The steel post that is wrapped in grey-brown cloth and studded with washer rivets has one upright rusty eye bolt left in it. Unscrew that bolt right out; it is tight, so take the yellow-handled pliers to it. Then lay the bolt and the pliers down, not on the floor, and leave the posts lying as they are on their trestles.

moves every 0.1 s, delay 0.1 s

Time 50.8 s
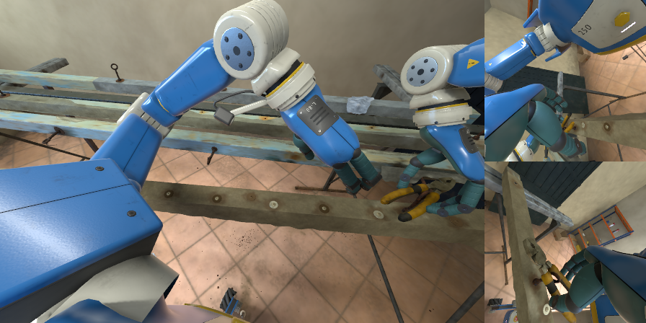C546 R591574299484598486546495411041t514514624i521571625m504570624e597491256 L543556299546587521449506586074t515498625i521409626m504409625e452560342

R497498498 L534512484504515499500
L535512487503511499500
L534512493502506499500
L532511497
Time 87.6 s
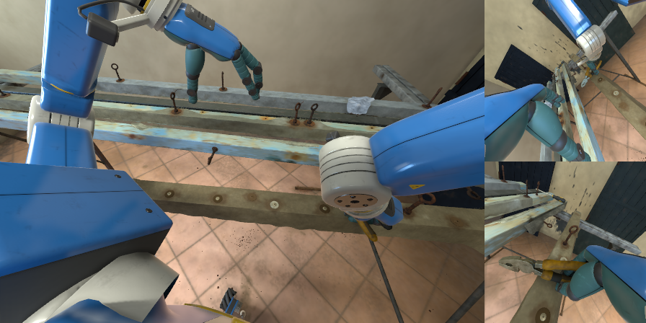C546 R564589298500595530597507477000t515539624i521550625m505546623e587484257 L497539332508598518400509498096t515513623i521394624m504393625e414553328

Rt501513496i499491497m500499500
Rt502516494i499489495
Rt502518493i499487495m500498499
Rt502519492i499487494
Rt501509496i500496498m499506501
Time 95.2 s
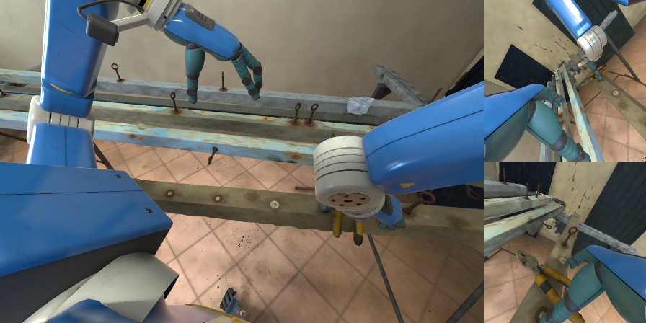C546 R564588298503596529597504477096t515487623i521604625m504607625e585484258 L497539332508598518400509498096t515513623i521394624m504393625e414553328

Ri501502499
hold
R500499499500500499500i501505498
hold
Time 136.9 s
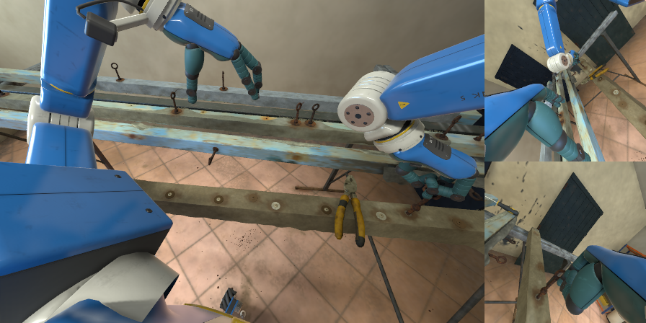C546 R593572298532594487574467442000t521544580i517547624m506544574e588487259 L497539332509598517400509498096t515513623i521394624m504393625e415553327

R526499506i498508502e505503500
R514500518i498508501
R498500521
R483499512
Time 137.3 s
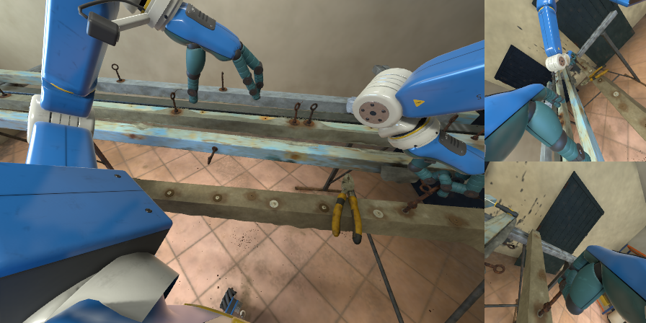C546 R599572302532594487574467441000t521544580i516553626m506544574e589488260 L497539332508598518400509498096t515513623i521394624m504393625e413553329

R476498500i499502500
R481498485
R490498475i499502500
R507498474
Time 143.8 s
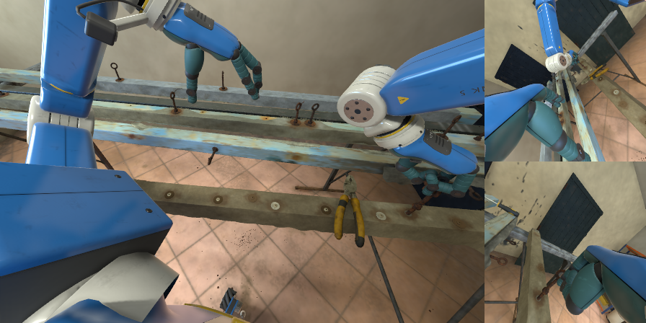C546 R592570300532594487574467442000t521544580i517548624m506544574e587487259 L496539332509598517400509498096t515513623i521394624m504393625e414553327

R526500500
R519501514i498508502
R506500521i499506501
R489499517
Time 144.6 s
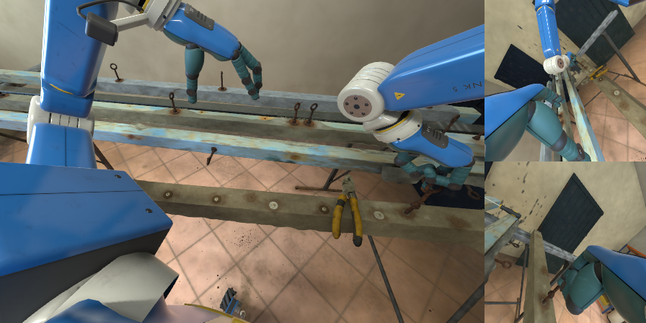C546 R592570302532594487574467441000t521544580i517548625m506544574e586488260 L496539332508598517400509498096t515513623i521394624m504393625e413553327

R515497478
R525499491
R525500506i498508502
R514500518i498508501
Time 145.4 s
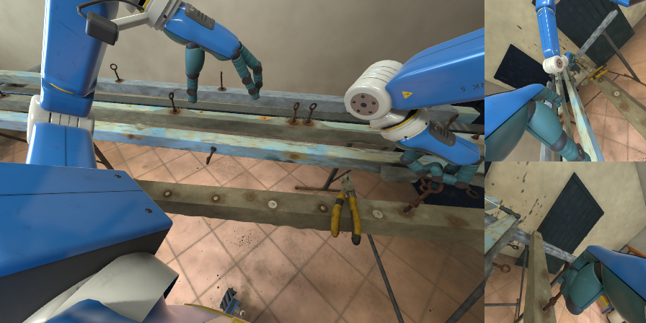C546 R595570304532594487574467441000t521544580i516553626m506544574e587488261 L496539332508598518400509498096t515513623i521394624m504393625e413553327

R491497475i499503500e500491491
R507497474i499505501e507492487
R520498482i499506501e511496488
R526499497i498508502
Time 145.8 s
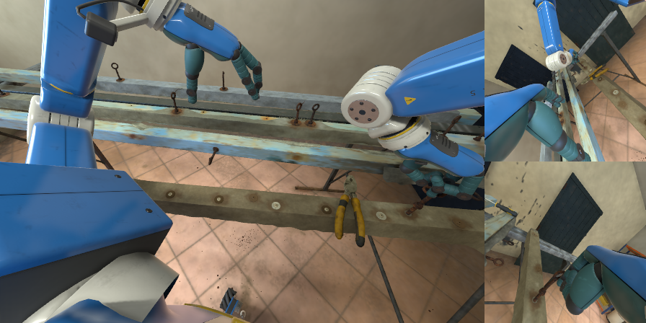C546 R594569298532594487574467441000t521544580i517547624m506544574e589486258 L497539332509598518400509498096t515513623i521394624m504393625e415553327

R522500511i498508502
R509500520i499507501
R492500519
R480499508i499503500
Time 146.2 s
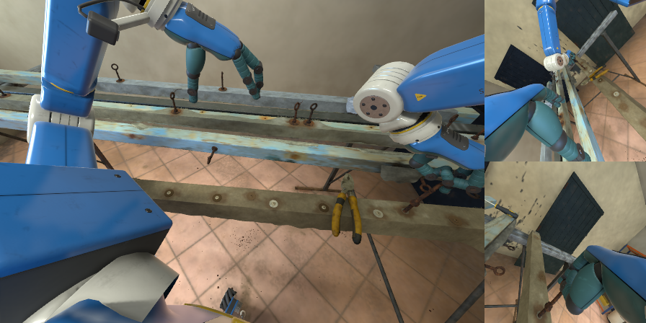C546 R599570302532594487574467441000t521544580i516553626m506544574e589487259 L497539332508598518400509498096t515513623i521394624m504393625e414553329

R476498494
R485497482i499501500
R496497474
R504497478i499505501
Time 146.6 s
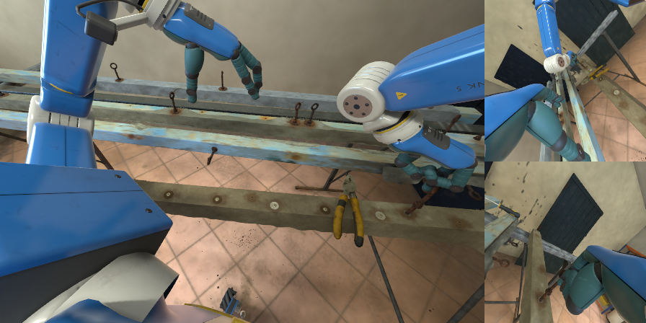C546 R592569301532594487574467442000t521544580i517548625m506544574e587487259 L496539332508598517400509498096t515513623i521394624m504393625e414553327

R506499486i499507501
hold
Ri499507501
Ri499507501
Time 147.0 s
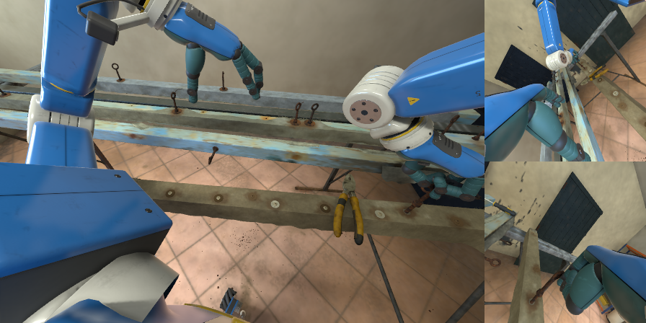C546 R593569298532594487574467441000t521544580i517548625m506544574e589486258 L497539332508598518400509498096t515513623i521394624m504393625e415553328

Ri499507501
Ri499507501
hold
hold
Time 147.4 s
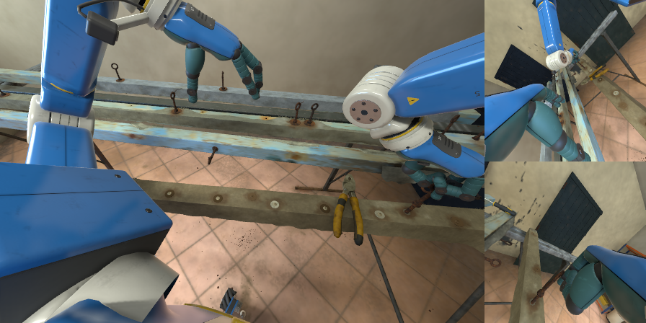C546 R593569298532594487574467441000t521544580i517550625m506544574e588486258 L497539332508598518400509498096t515513623i521394624m504393625e414553328

Ri499506501
Ri499506501
R508499498i499506501
R517498497
R520498503e506502499
R516499513e500505506
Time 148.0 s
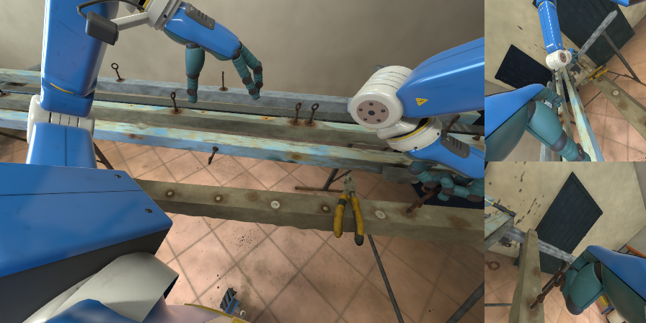C546 R597569297532594487574467441000t521544580i517551626m506544574e590486257 L497539332509598518400509498096t515513623i521394624m504393625e415553328

R503500519i499504500
R489500517i499502500
R479498507
R477498493
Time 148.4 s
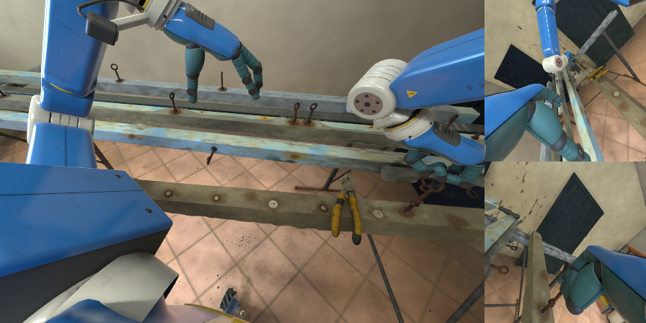C546 R596569304532594487574467441000t521544580i516553626m506544574e587488260 L497539332508598518400509498096t515513623i521394624m504393625e413553328

R485497481i500501500
R498498473i499503500
R512497477
R523498488i499507501
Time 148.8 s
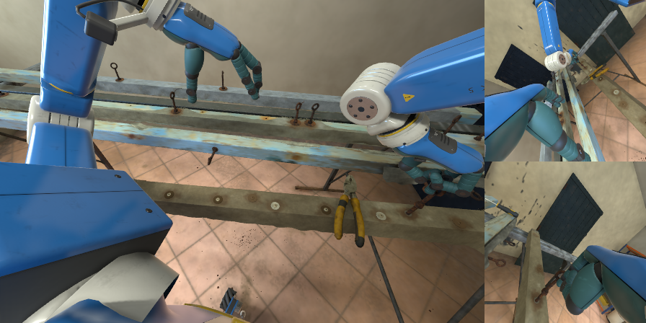C546 R592569299532594487574467442000t521544580i518546624m506544574e588486258 L496539332508598517400509498096t515513623i521394624m504393625e414553327

R524499504
R518500518i498508502
R502501521i499507501e490506514
R485500516i499506501
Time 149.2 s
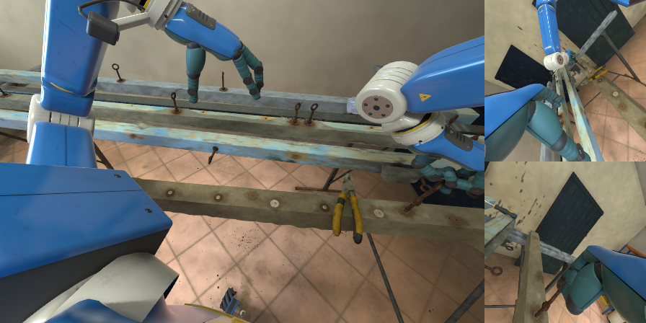C546 R599569302532594487574467441000t521544580i517550625m506544574e590487259 L497539332508598518400509498096t515513623i521394624m504393625e414553329

R476498501
R477497486i499503500
R489497477i499503500
R504497473
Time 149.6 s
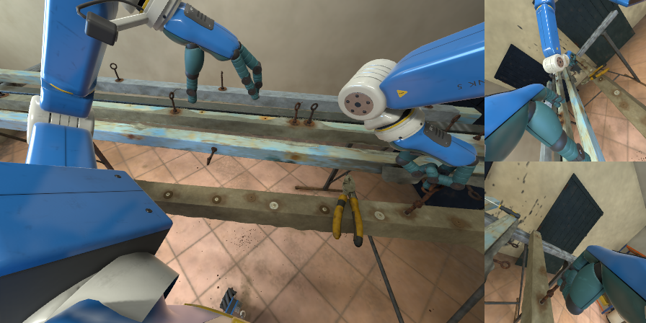C546 R592569301532594487574467442000t521544580i517548625m506544574e586487259 L496539332508598517400509498096t515513623i521394624m504393625e414553326

R519498482
R527499495i498508502
R522500510i498509502
R510500520
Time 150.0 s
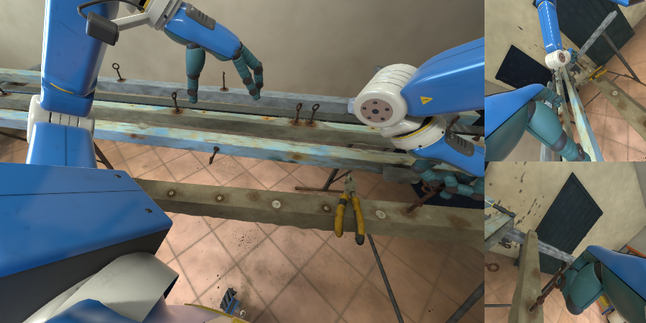C546 R597568298532594487574467441000t521544580i517549625m506544574e592486257 L497539332509598518400509498096t515513623i521394624m504393625e415553328

R493500519
R479498510
R476498495e488496504
R481497481i499502500
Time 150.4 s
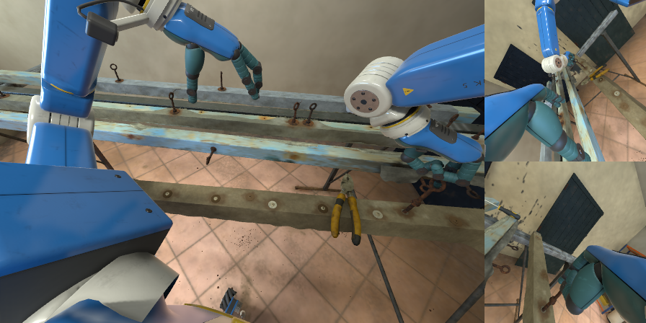C546 R594569304532594487574467441000t521544580i516553626m506544574e587488260 L496539332508598518400509498096t515513623i521394624m504393625e413553327

R495497474i499503500
R511497474
R522499486
R527500501
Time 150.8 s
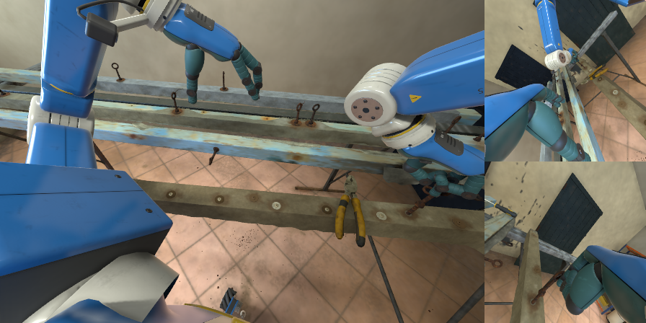C546 R595568297532594487574467441000t521544580i517547624m506544574e590485257 L497539332509598518400509498096t515513623i521394624m504393625e415553327

R518500515i498508502
R504500521i499506501
R487499516
R476498504
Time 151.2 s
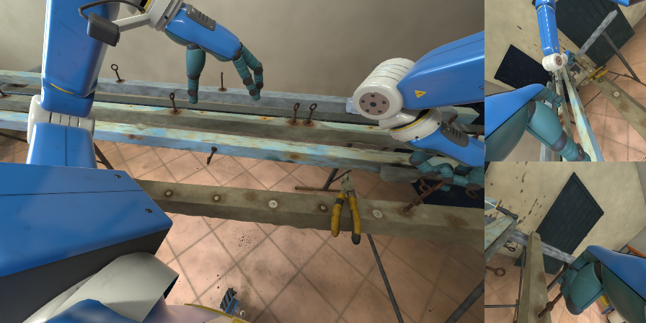C546 R598569303531594487574467441000t521544580i516553626m506544574e589488259 L497539332508598518400508498096t515513623i521394624m504393625e413553328

R478498489
R487497477i499502500
R502497474e505492487
R517498479e509495487
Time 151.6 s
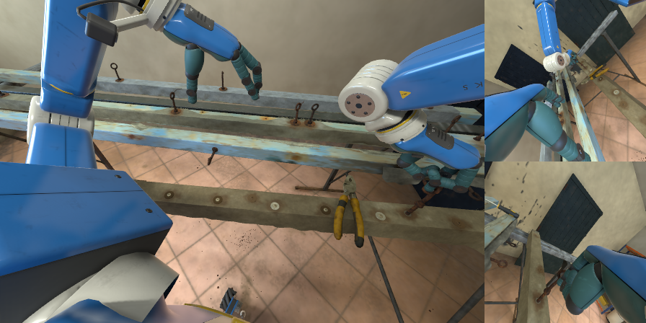C546 R592569301532594487574467442000t521544580i517548625m506544574e587487258 L496540332508598517400509498096t515513623i521394624m504393625e414553327

R525499492
R525500507i498508502
R513500518i499508501
R497500521
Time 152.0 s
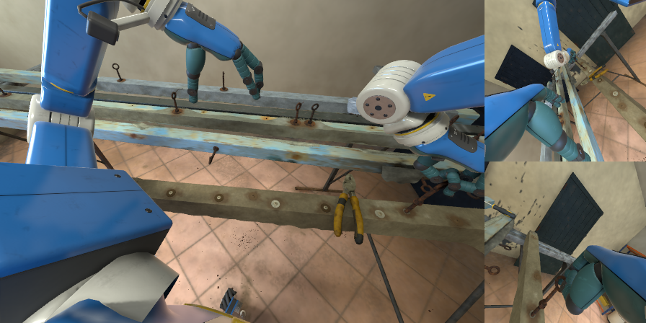C546 R599568299532594487574467441000t521544580i517551625m506544574e591486257 L497539332509598518400509498096t515513623i521394624m504393625e415553329

R483499512
R476498498i499502500
R481497485
R492497475i499503500
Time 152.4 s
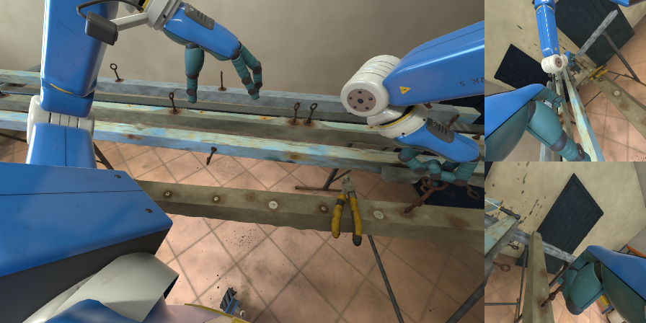C546 R593568303532594487574467441000t521544580i517550625m506544574e586487260 L496539332508598517400509498096t515513623i521394624m504393625e413553327

R502497476
hold
Ri498507501
R505500497i498508501
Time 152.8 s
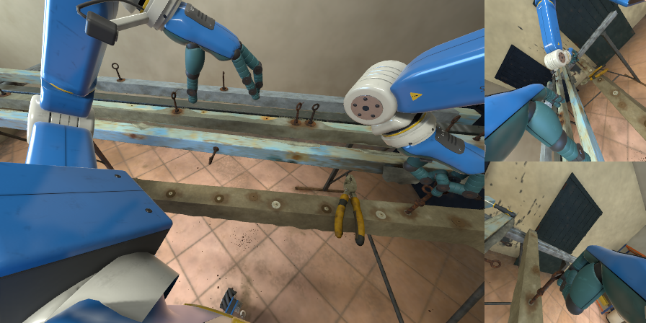C546 R593568298532594487574467441000t521544580i517548625m506544574e589485258 L497539332509598518400509498096t515513623i521394624m504393625e415553328

hold
hold
Ri499507501
hold
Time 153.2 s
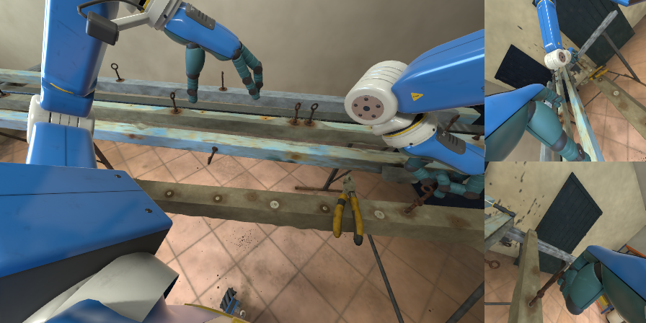C546 R593568297532594487574467441000t521544580i517550625m506544574e589485257 L497539332508598518400509498096t515513623i521394624m504393625e414553328

Ri499506501
hold
Ri499505501
R504499498
R512499498
R519499500i499504500
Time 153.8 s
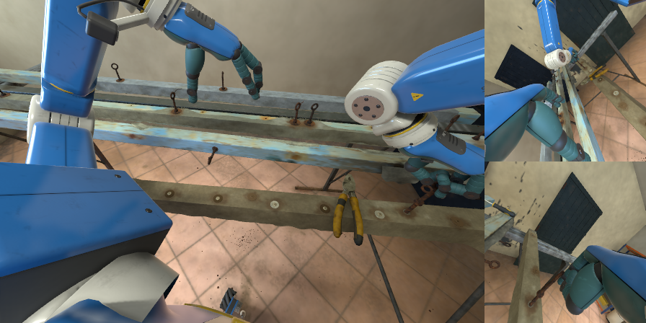C546 R593568297532594487574467441000t521544580i517551625m506544574e589485257 L497539332508598518400509498096t515513623i521394624m504393625e414553328

R519499508e503503502
R511500517
R496500519
R484499513
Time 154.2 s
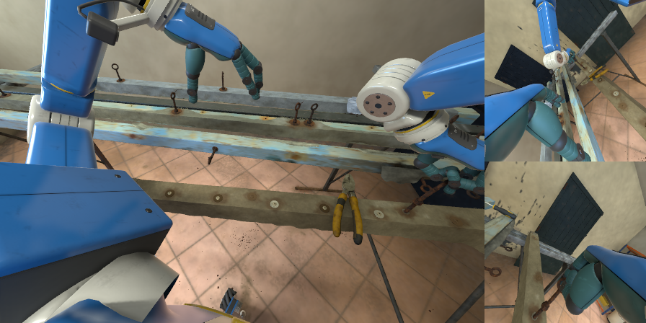C546 R599568301532594487574467441000t521544580i517552626m506544574e590487258 L497539332508598518400509498096t515513623i521394624m504393625e414553328

R478498499i499502500
R481498486
R492497477i499502500
R504497474i499505501
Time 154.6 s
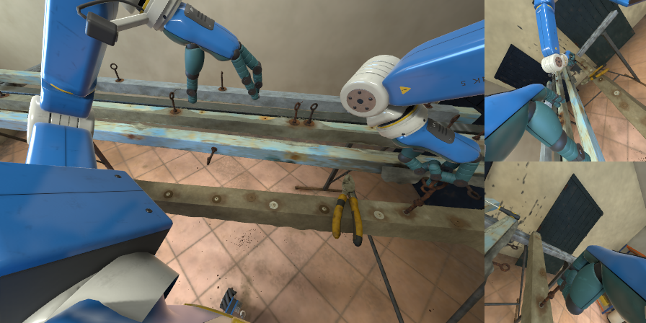C546 R593568302532594487574467441000t521544580i517548625m506544574e586487259 L496539332508598517400509498096t515513623i521394624m504393625e413553327

R518497482
R525499495i499507502
R522500511i498508502
R512501521i498508502
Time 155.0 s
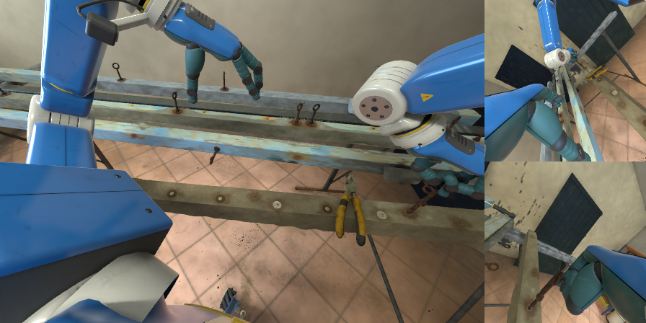C546 R597567298532594487574467441000t521544580i517547624m506544574e592486256 L497539332509598518400509498096t515513623i521394624m504393625e416553328

R494501520
R480499510e485501511
R476497494e488495503
R482496481e495493495
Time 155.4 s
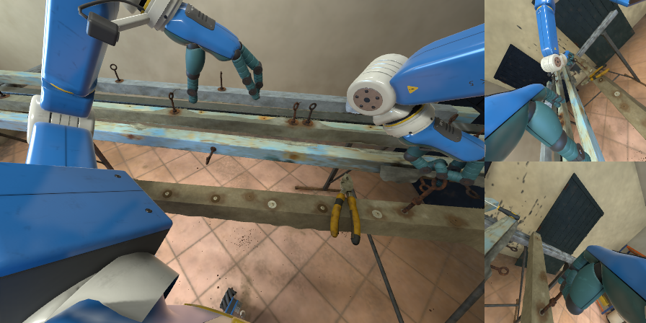C546 R596568304531594487574467441000t521544580i516554626m506544574e586488260 L497539332508598518400508498096t515513623i521394624m504393625e412553328

R496497473i499502500
R511497475i499505501
R523498487i499507501
R526499502
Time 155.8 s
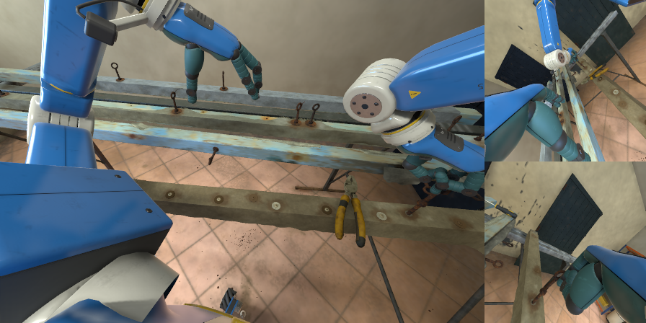C546 R594567298532594487574467442000t521544580i517546624m506544574e590485256 L497539332509598517400509498096t515513623i521394624m504393625e415553327

R518501516i498508502
R504501521i499506501
R487500516
R477497504i499503500
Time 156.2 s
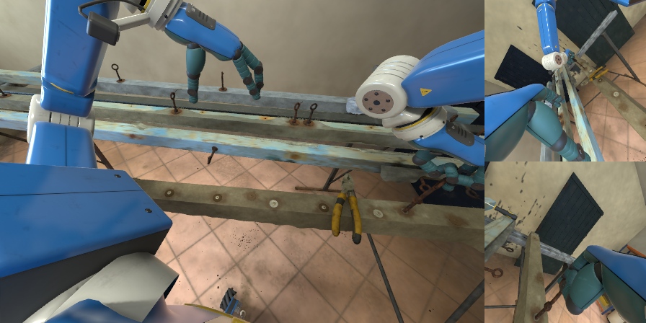C546 R599567301532594487574467441000t521544580i517552626m506544574e590487259 L497539332508598518400509498096t515513623i521394624m504393625e414553329

R478497488
R487497477i499502500
R503497473e506492487
R517497480i499507501e509495488
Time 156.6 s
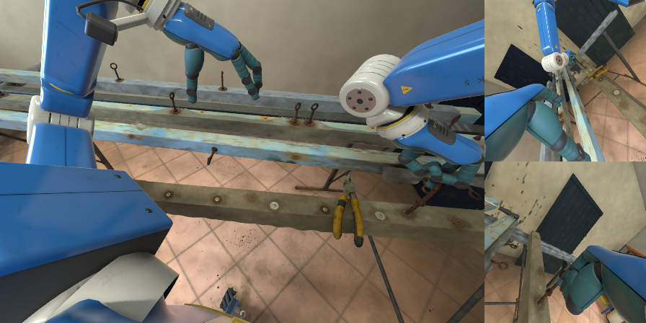C546 R592567302532594487574467441000t521544580i517548625m506544574e587486258 L496539332508598517400509498096t515513623i521394624m504393625e414553327

R526498494e510500494
R524500508i498509502
R512501519
R496501520
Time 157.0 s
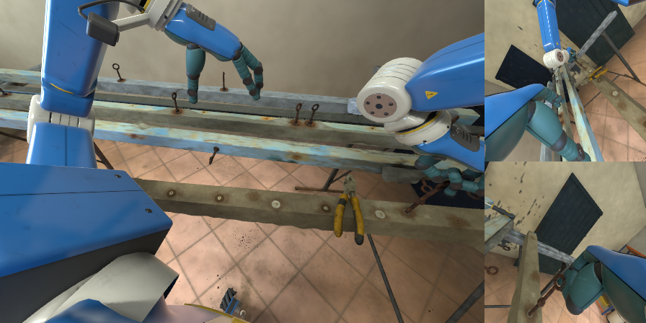C546 R599567299532594488574467441000t521544580i517551625m506544574e591486257 L497539332508598518400509498096t515513623i521394624m504393625e415553329

R481499511
R476497497
R481496483i500502500
R494497474i499503500
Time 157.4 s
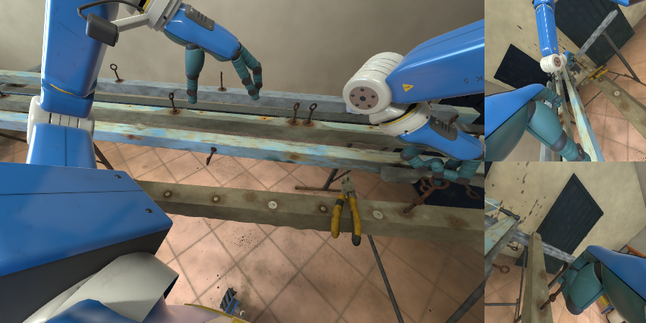C546 R594567304532594487574467441000t521544580i517552626m506544574e586487260 L496540332508598518400509498096t515513623i521394624m504393625e413554327

R509497475i499505501
R521498484
R526499500
R521500513i498509502e501506506
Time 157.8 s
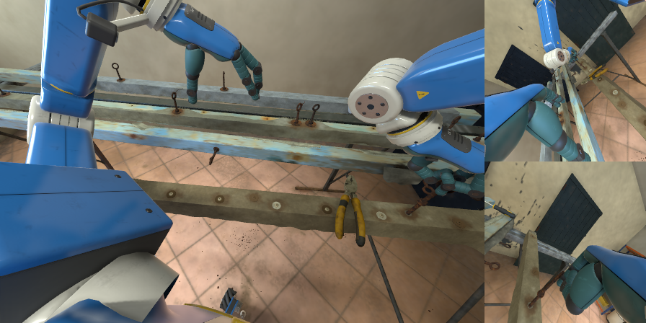C546 R596566297532594487574467442000t521544580i517547624m506544574e591485256 L497539332509598518400509498096t515513623i521394624m504393625e415553328

R506501521e492506513
R490500518e487505514
R478498506
R477497491
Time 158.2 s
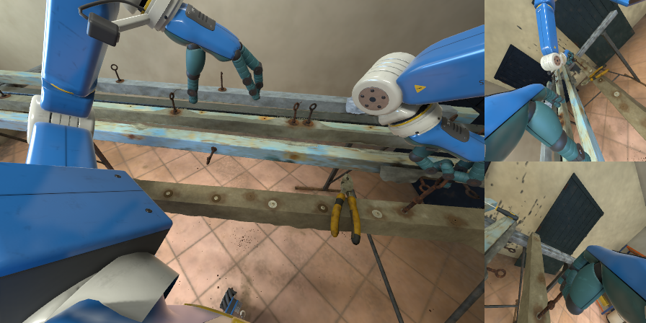C546 R598567303531594487574467441000t521544580i516553626m506544574e587487260 L497539332508598518400509498096t515513623i521394624m504393625e413553328

R487497479i500502500
R498497474i499504500
R504498480i499506501
hold
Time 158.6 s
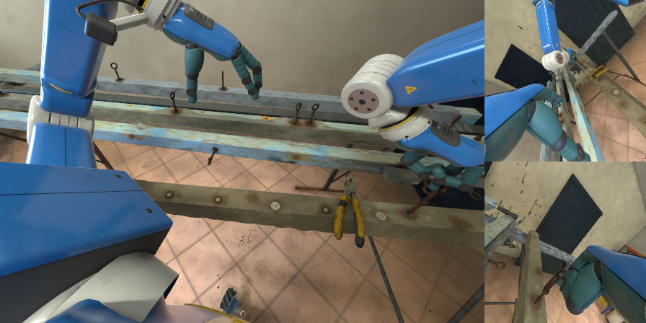C546 R592567300532594487574467442000t521544580i517548625m506544574e588485256 L496539332509598517400509498096t515513623i521394624m504393625e414553327

R506500495i499508501
hold
Ri499508501
R501499499
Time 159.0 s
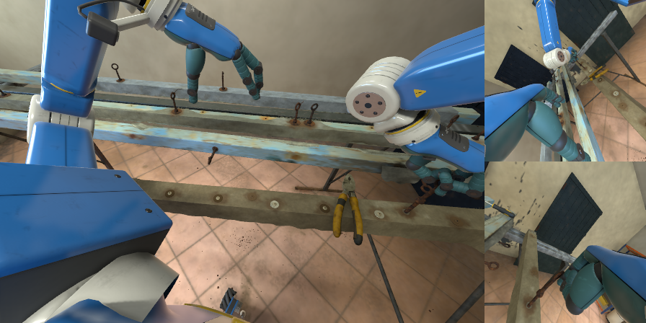C546 R593566297532594487574467441000t521544580i517549625m506544574e588485257 L497539332508598518400509498096t515513623i521394624m504393625e414553328

hold
Ri499506501
hold
hold
R510499498i499505501
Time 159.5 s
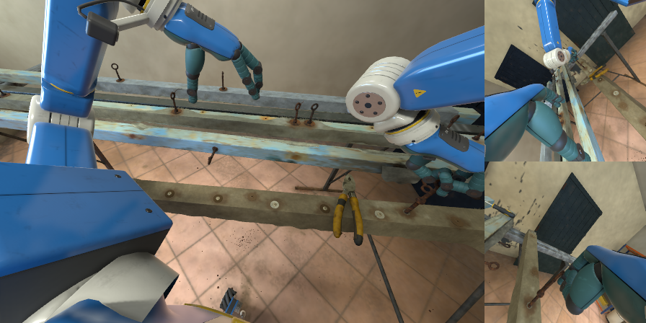C546 R593566298532594487574467441000t521544580i517551625m506544574e589485257 L497539332508598518400509498096t515513623i521394624m504393625e414553328

R518498499
R520498506
R514499515i499504500
R500500519
